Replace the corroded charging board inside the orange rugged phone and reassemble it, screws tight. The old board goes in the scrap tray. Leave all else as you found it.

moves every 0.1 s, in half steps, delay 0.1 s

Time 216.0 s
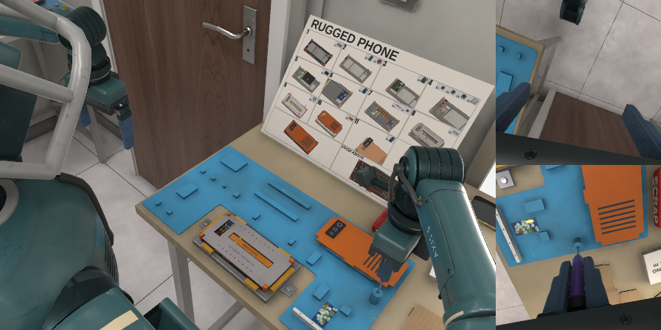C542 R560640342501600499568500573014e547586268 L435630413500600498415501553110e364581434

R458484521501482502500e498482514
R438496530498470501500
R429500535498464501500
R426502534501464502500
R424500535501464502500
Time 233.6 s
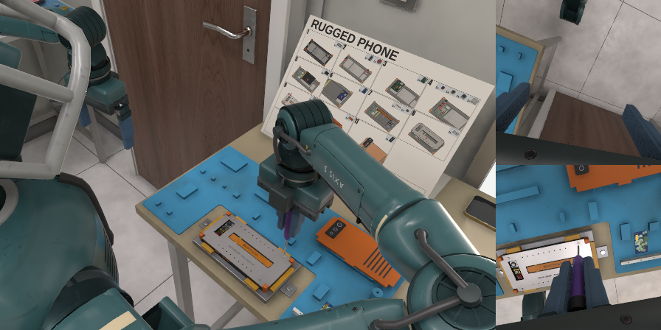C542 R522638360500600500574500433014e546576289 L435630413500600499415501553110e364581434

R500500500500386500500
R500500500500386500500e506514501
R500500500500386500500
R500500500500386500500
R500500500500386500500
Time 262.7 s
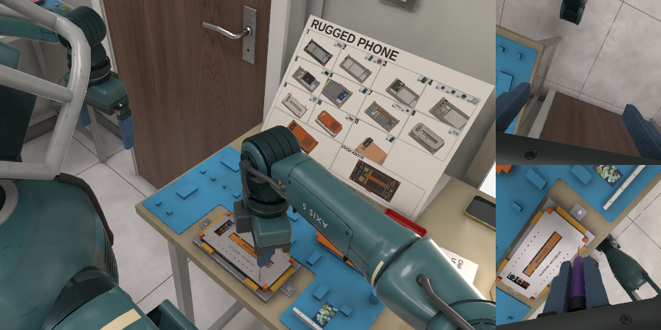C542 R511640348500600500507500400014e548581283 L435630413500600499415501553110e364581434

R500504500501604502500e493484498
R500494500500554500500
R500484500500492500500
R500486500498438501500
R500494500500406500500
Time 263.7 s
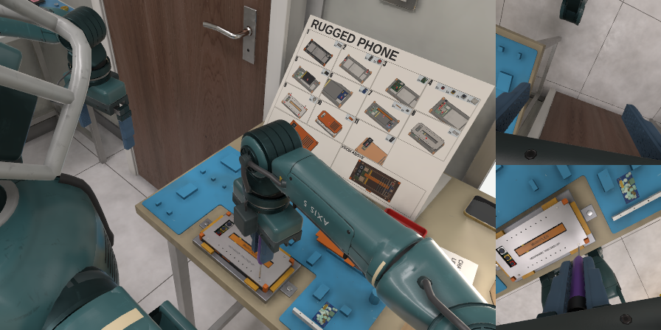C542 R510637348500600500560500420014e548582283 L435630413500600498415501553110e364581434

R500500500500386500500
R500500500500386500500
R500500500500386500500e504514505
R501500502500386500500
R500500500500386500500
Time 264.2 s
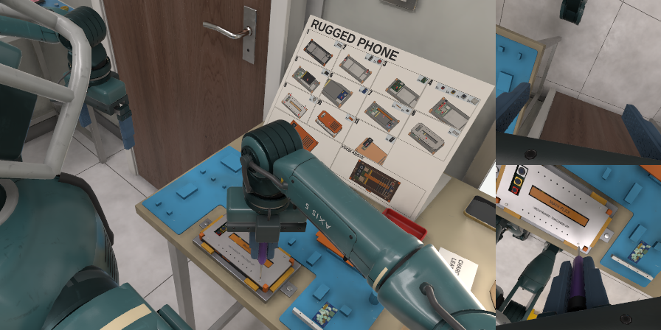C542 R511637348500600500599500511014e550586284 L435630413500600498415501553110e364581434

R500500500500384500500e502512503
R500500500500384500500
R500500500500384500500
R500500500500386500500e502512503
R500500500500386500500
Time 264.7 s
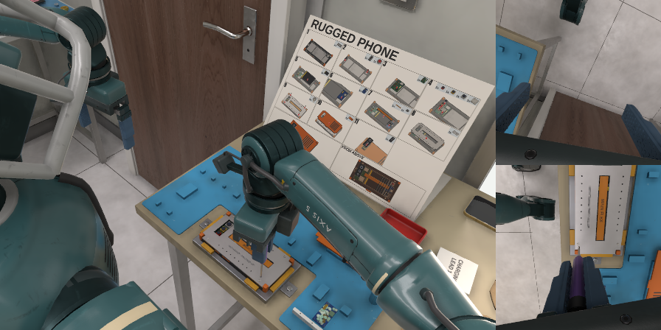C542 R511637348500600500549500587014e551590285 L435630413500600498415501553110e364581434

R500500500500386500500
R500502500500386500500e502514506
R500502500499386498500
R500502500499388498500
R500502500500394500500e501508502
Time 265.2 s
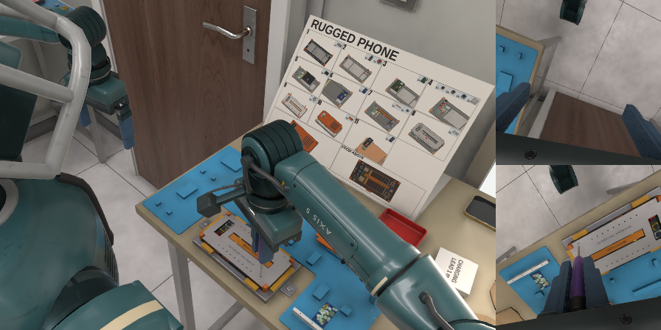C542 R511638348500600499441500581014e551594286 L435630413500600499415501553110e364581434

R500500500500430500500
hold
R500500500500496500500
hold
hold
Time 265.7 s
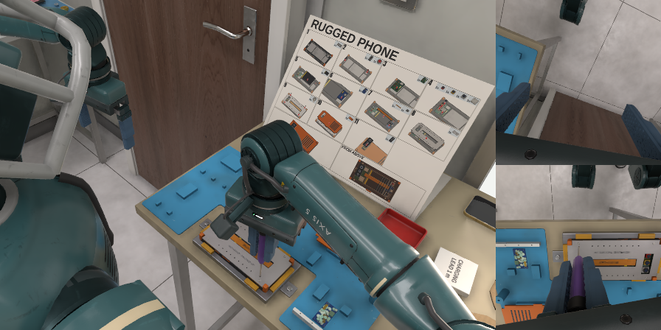C542 R511638348500600500414500550014e551595286 L435630413500600498415501553110e364581434

R499506498500498500500
R499514496
R500514497500498500500
R500510500500506500500
R498506501500546500500
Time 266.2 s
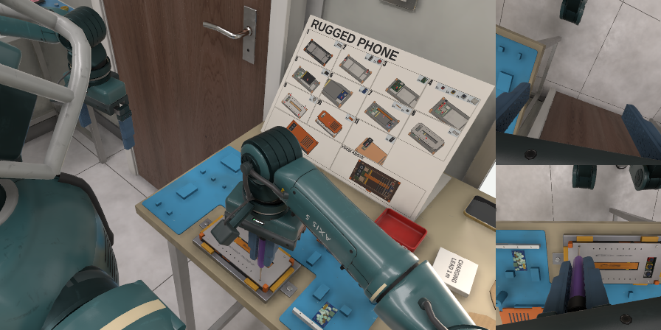C542 R511640347500600500413500550014e552596285 L435630413500600499415501553110e364581434

R501506502500588500500
R501506502500608500500
R501506502500614500500e498486497
R501506502500616500500
R501506502500616500500
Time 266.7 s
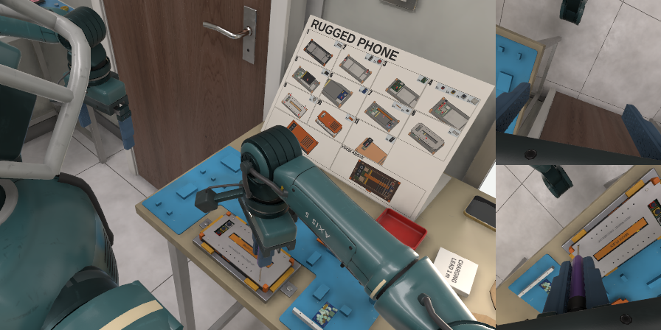C542 R511640347500600499478501598014e551594285 L435630413500600498415501553110e364581434

R500506500500614500500
R500506500500614500500e498488497
R500506500500616500500
R500506500502616499500
R500506500502616499500e496488495
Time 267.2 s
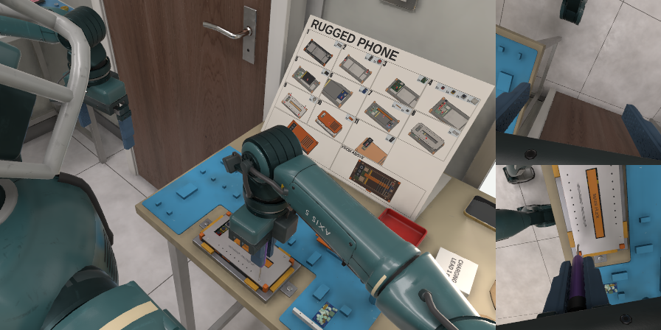C542 R511640347500600499573501569014e551591285 L435630413500600499415501553110e364581434

R501506502500616500500
R501506502500616500500
R501506502500614500500e498486497
R500506500502616499500
R500506500502616499500
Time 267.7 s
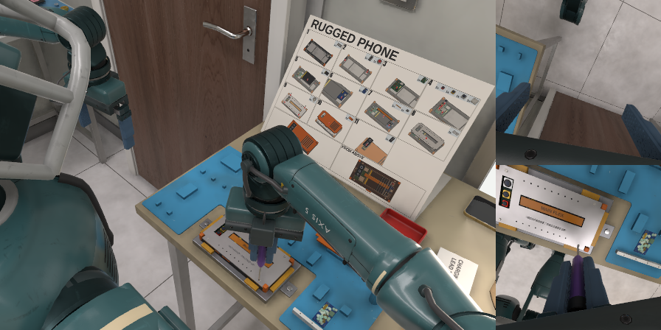C542 R510640348499600499596501472014e550588284 L435630413500600499415501553110e364581434

R500506500500614500500
R500506500500614500500e494484499
R500506500500616500500
R500506500500618500500
R500506500498616501500
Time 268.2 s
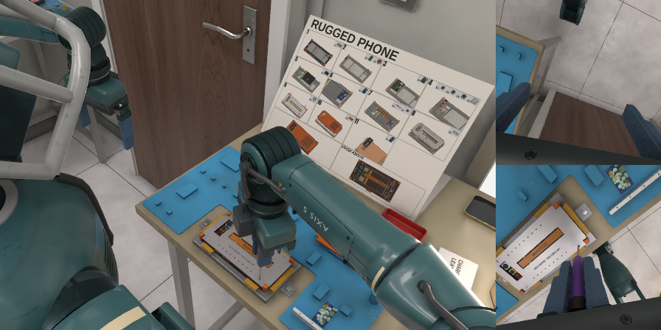C542 R510640348500600500524500403014e549584283 L435630413500600498415501553110e364581434

R500504500498604501500e494482499
R500494500500554500500
R499484498500494500500
R500486500500438500500
R500494500500404500500
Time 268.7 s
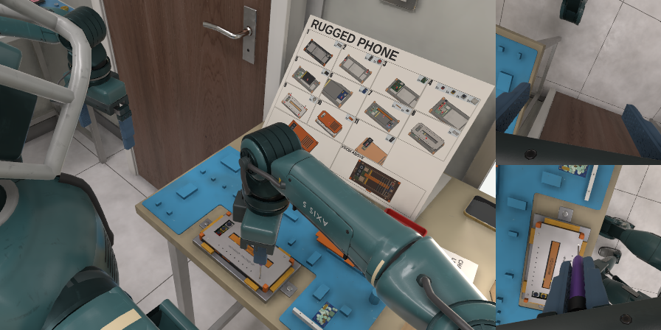C542 R510638348500600500475500403014e548581282 L435630413500600498415501553110e364581434

R502500499500390500500
R500500500500386500500e504512502
R500500500500386500500
R500500500500386500500
R501500502500386500500
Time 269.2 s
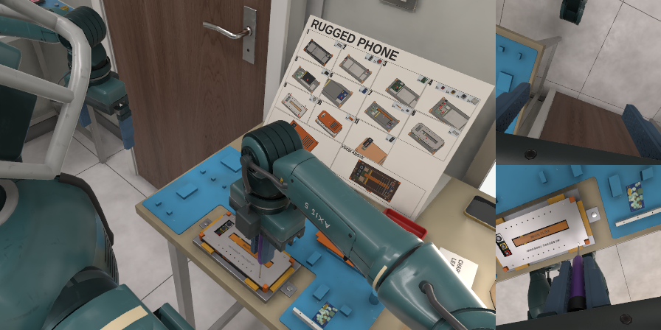C542 R510638348499600500565500424014e549584283 L435630413500600499415501553110e364581434

R501500502500386500500e504512505
R500500500500386500500
R499500498500386500500
R500500500500386500500e502510503
R500500500500386500500
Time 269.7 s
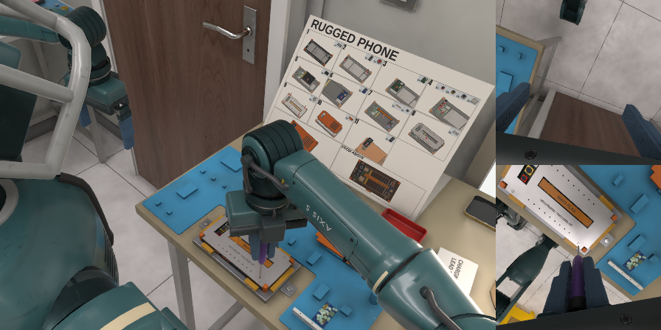C542 R511638347499600499596501528014e550589284 L435630413500600498415501553110e364581434

R500500500500386500500
R500500500500384500500
R500500500500386500500e503508500
R500500500500386500500
R500500500500386500500
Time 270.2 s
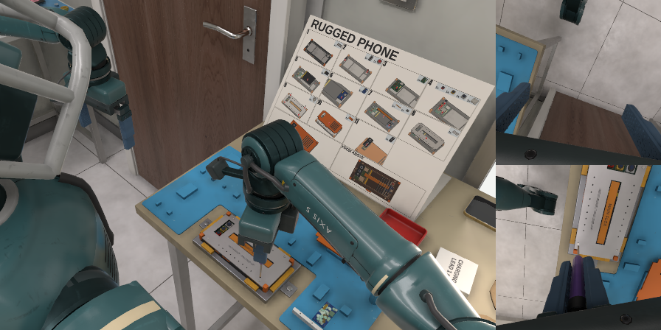C542 R511638348500600499524501597014e551592285 L435630413500600498415501553110e364581434

R500500500500388500500
R500500500500386500500
R500502500500386500500e503512500
R502504499500384500500
R500502500499394498500
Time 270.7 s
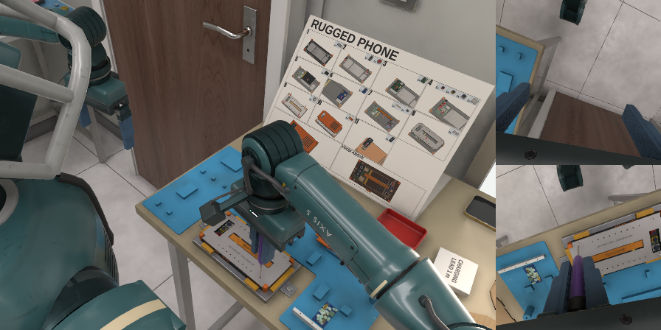C542 R511638348500600500428500570014e552596286 L435630413500600498415501553110e364581434

R500500500499432498500
R500500500500474500500
R500500500500496500500
hold
R500502500500498500500
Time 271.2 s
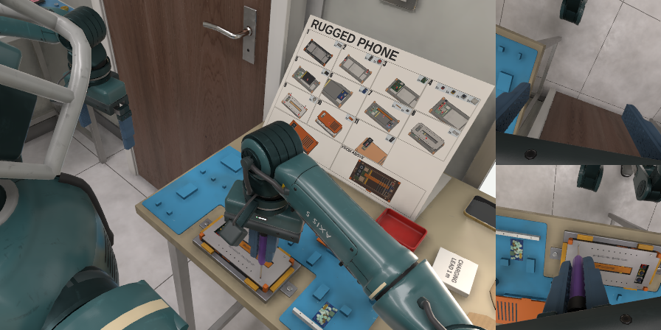C542 R511638347500600500406500535014e552598287 L435630413500600499415501553110e364581434

R500506500500494500500
R499512498500490500500
R497514500500492500500
R500510500500504500500
R500506500500544500500e499490496
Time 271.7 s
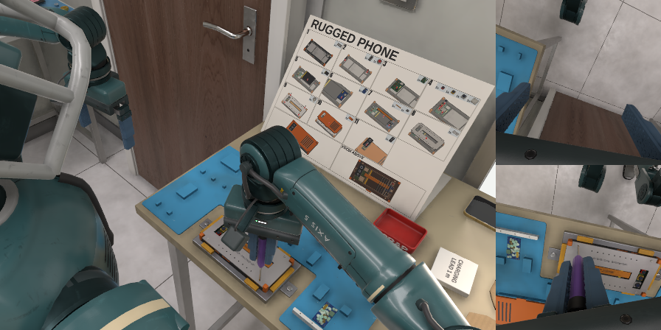C542 R510640347500600500405500531014e552599287 L435630413500600499415501553110e364581434

R500506500500588500500
R500506500500610500500
R500506500501614502500
R500506500501616502500e498490494
R500506500500614500500
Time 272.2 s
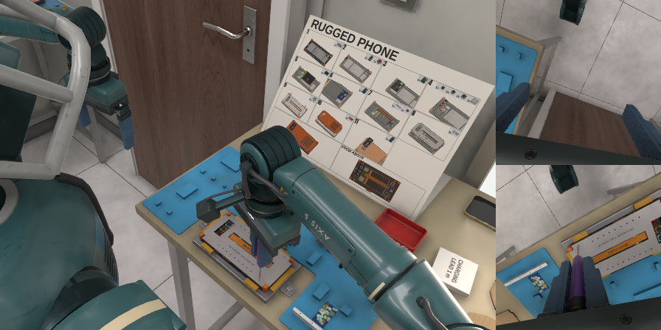C542 R510640348500600500457500590014e552597286 L435630413500600499415501553110e364581434

R500506500500614500500
R501506502500614500500e497488500
R500506500500614500500
R500506500500614500500
R500506500501616502500
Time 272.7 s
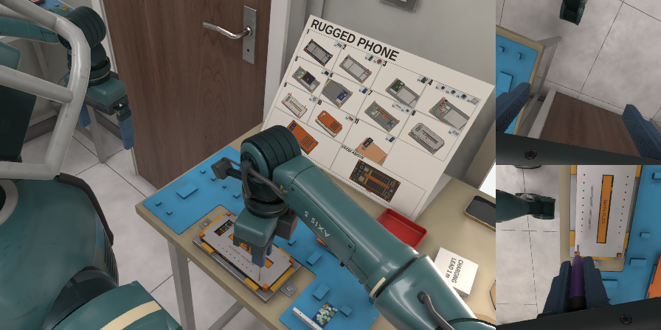C542 R510640348500600499556500583014e551593285 L435630413500600498415501553110e364581434

R500506500501616502500e497486492
R500506500500616500500
R500506500500614500500
R500506500500614500500
R500506500500614500500
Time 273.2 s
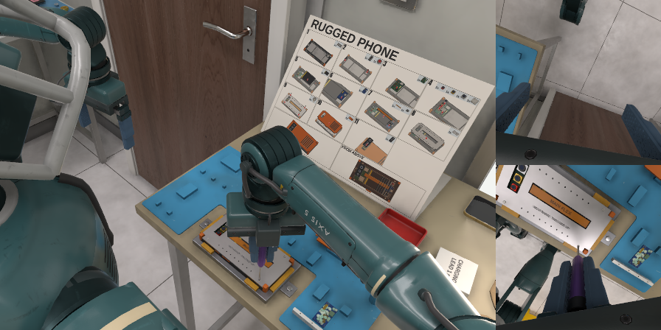C542 R510640348500600500600500505014e551590284 L435630413500600498415501553110e364581434

R500506500500616500500e496484498
R500506500500616500500
R499506498500614500500
R499506498500614500500
R499506498498614501500e496484498
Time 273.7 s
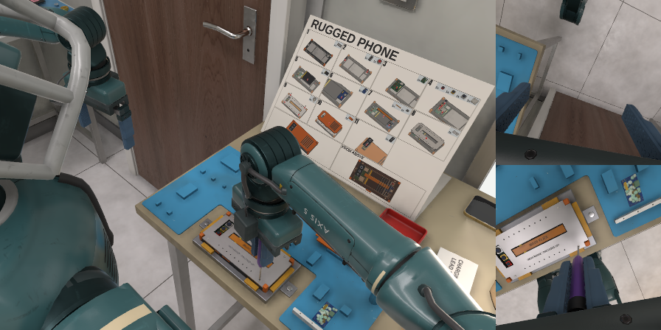C542 R511640348500600500546500411014e550587284 L435630413500600499415501553110e364581434

R500506500498616501500
R500506500500614500500
R499504498500606500500
R499494498500554500500
R500484500498492501500
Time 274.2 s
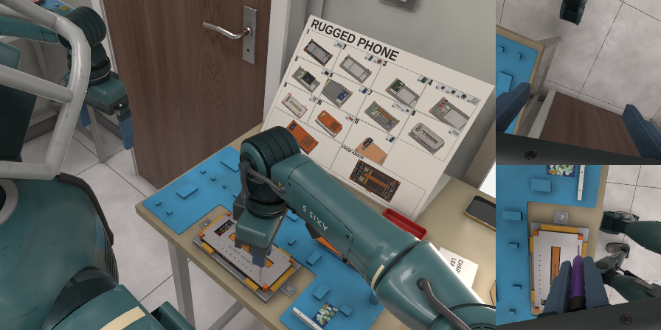C542 R510640347500600500454500411014e549583283 L435630413500600498415501553110e364581434

R500484500500438500500e498498501
R500494500500404500500e503508500
R500500500500388500500
R501500502500386500500
R501500502500388500500e502510503
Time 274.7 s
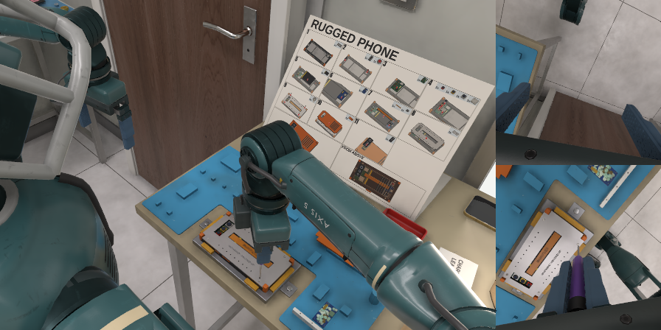C542 R510638347500600499523499403014e549585283 L435630413500600498415501553110e364581434

R500500500500386500500
R500500500500386500500
R500500500500384500500
R500500500500386500500e502512503
R500500500500388500500
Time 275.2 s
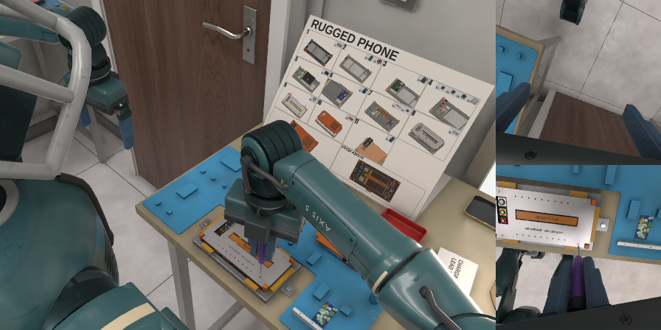C542 R511638348500600500595500470014e550589284 L435630413500600498415501553110e364581434

R500500500500384500500
R500502500500384500500e502512503
R500500500500386500500
R500500500500386500500
R500500500500386500500
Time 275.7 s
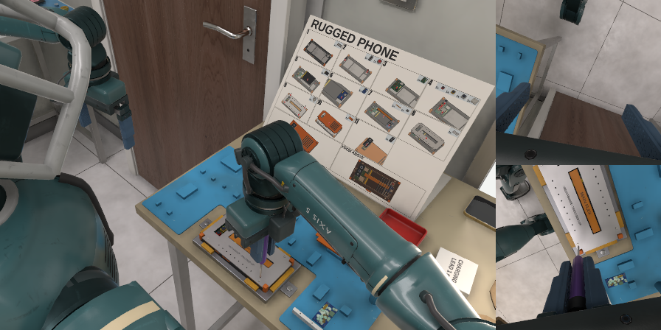C542 R511638348500600500574500567014e551592285 L435630413500600499415501553110e364581434

R500500500500384500500e500512507
R500500500500386500500
R500500500500386500500
R500502500499386498500e502510506
R500502500499386498500
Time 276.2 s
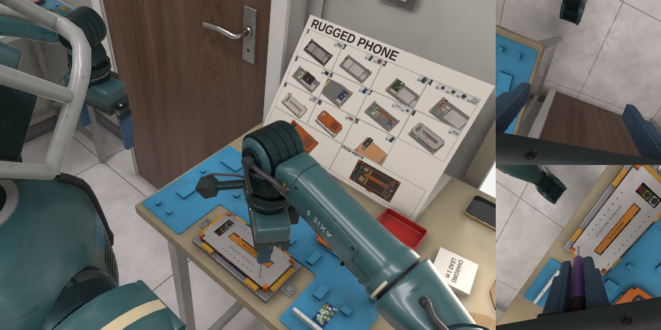C542 R511638348499600500489500599014e552596286 L435630413500600498415501553110e364581434

R499502498500386500500
R499502498498392501500e501510504
R500500500500432500500
hold
R500500500
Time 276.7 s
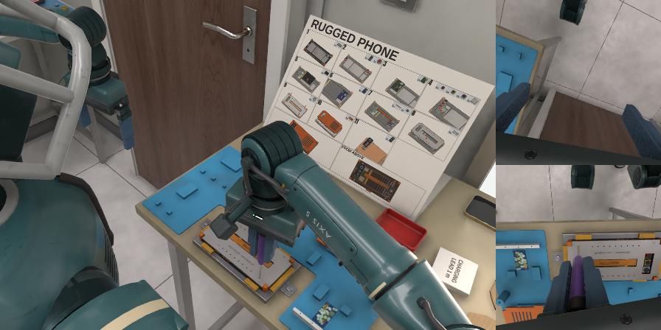C542 R510638348500600500414500551014e552598287 L435630413500600498415501553110e364581434

R500500500500500500500
hold
R500502500500498500500
R500508500500490500500
R502512499500484500500
R502512499500488500500
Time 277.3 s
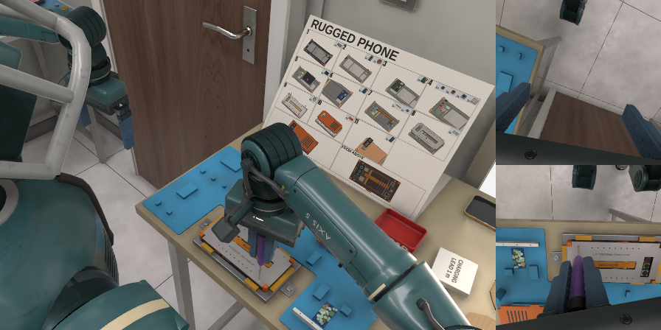C542 R510639348500600500411500546014e552599287 L435630413500600498415501553110e364581434

R500510500500502500500
R500506500499544498500
R500506500500586500500
R500506500500606500500e499490496
R500506500500610500500
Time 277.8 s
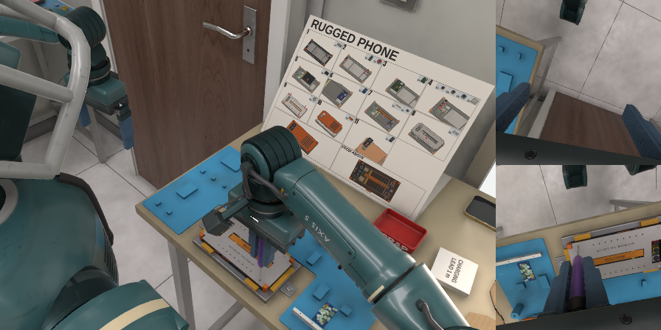C542 R511640348500600500434500575014e552599287 L435630413500600499415501553110e364581434

R500506500500612500500
R500506500500614500500
R500506500501612502500e498488494
R500506500501610502500
R500506500500612500500
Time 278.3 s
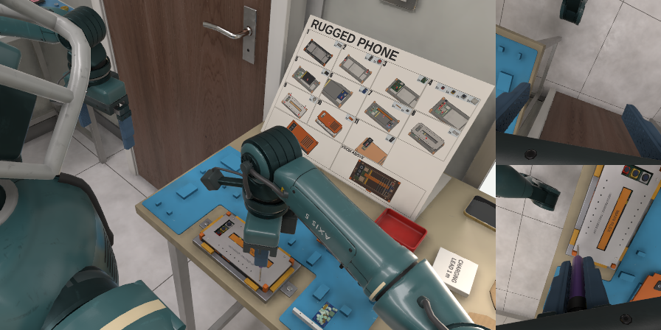C542 R511640348500600500528500596014e552596286 L435630413500600499415501553110e364581434

R500506500500612500500
R500506500500612500500e498488497
R500506500500612500500
R500506500500610500500
R500506500500612500500
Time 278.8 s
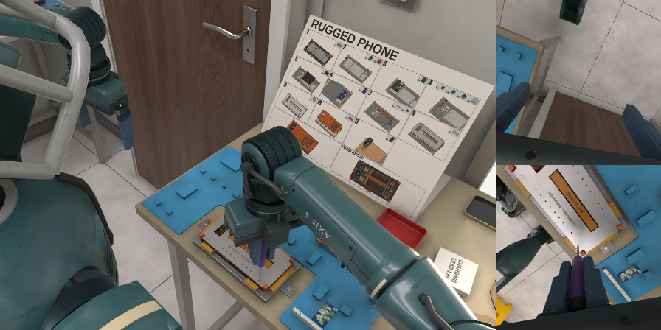C542 R510640348500600500596501528014e551593285 L435630413500600498415501553110e364581434

R500506500500612500500e496486498
R500506500500612500500
R501506502500612500500
R500506500500612500500
R500506500500610500500e496486498
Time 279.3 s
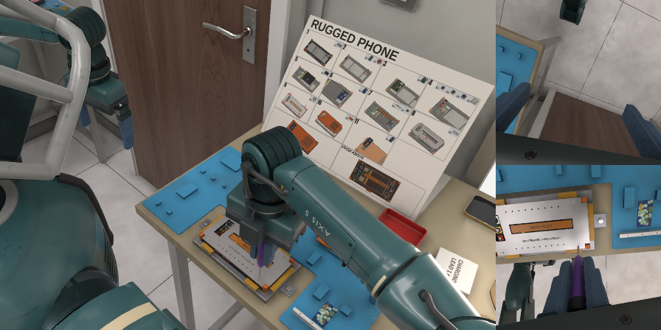C542 R510640348499600500581500442014e551590284 L435630413500600499415501553110e364581434

R500506500500612500500
R500506500500612500500
R500506500500612500500
R500506500500612500500e496484498
R500504500500602500500
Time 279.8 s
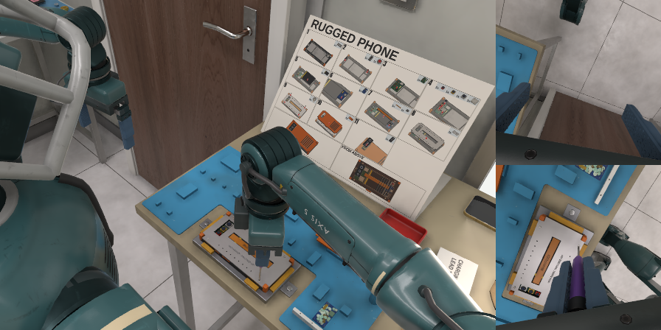C542 R511640348500600500485500401014e550587284 L435630413500600499415501553110e364581434

R499494498500552500500
R499486498500492500500
R500486500500438500500
R500494500498404501500
R501498502498388501500e504510505
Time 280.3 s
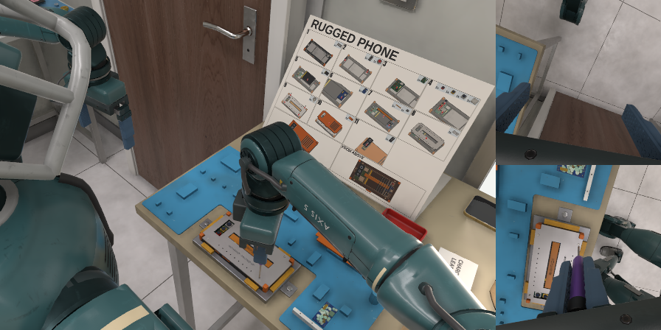C542 R510638347500600500482500402014e549585283 L435630413500600498415501553110e364581434

R501500502500386500500
R500500500502386499500
R499502498500388500500
R500500500500386500500e502512503
R501500502500384500500
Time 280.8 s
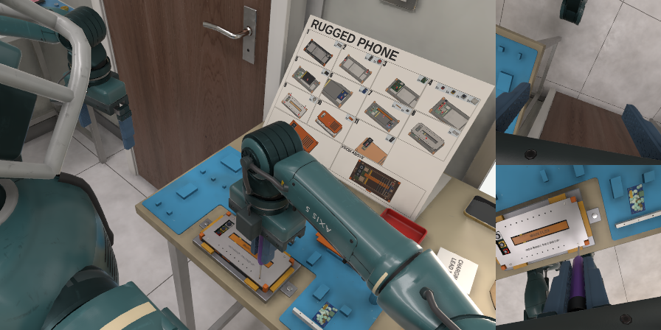C542 R511638347500600499575500434014e550589284 L435630413500600498415501553110e364581434

R500500500500384500500
R500500500500386500500
R500500500500386500500e501508504
R500500500500386500500
R500500500500386500500
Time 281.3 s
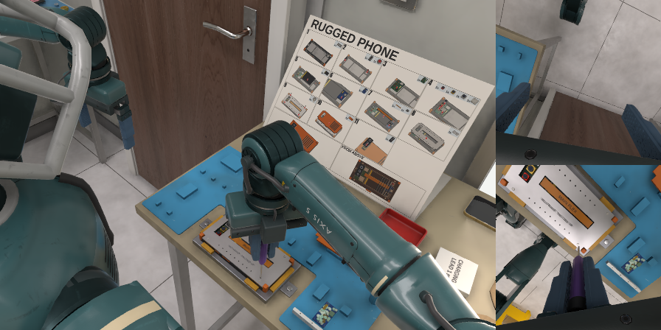C542 R511638348500600500595500532014e551592285 L435630413500600498415501553110e364581434

R500500500500386500500
R500500500500384500500e501510504
R500500500500386500500
R500500500500386500500
R500500500500386500500
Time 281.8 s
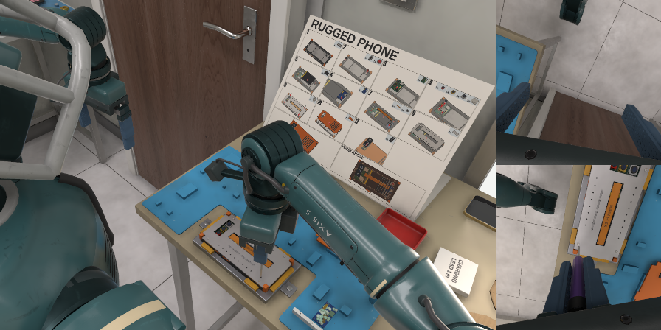C542 R511638348500600500520500598014e552596286 L435630413500600498415501553110e364581434

R500500500500386500500e501510504
R499502498499388498500
R500502500499386498500
R500502500500394500500e499510506
R500502500498432501500
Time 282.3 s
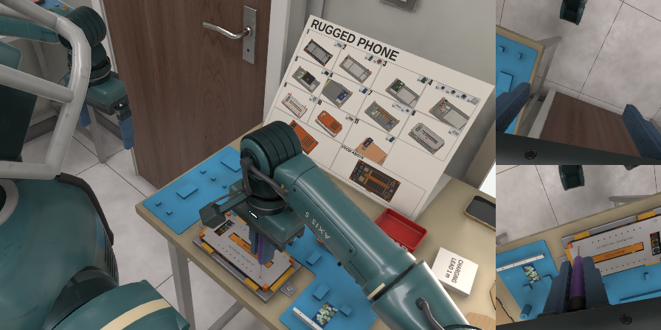C542 R511638348500600499426500567014e552599288 L435630413500600499415501553110e364581434

R500500500500474500500
R500500500
hold
R500500500500498500500
R500506500500490500500
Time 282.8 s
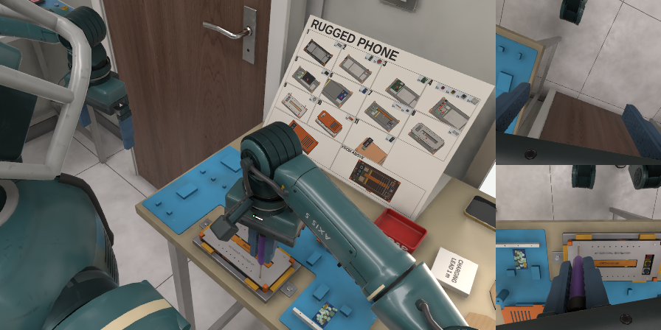C542 R510638348500600500414500550014e552600288 L435630413500600498415501553110e364581434

R499512498500484500500
R499512498500488500500
R500506500500494500500
R500504500
R500502500
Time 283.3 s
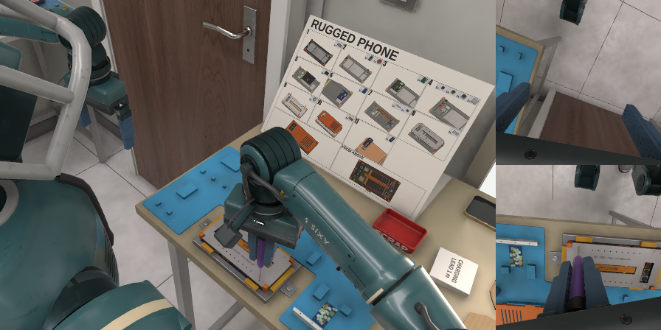C542 R510640347500600500409500542014e552601287 L435630413500600498415501553110e364581434

hold
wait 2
R500502500500544500500
R501504502500586500500
R501504502500604500500e501490494
R501504502500608500500
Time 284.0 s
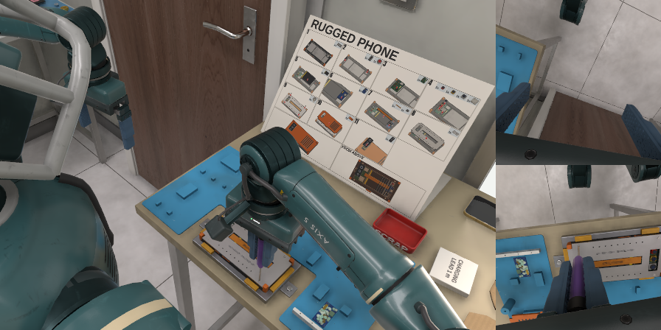C542 R510640347500600499426500567014e552601287 L435630413500600499415501553110e364581434

R501506502500606500500
R500506500500606500500
R500508500500606500500e500488493
R500508500501608502500
R500508500501608502500
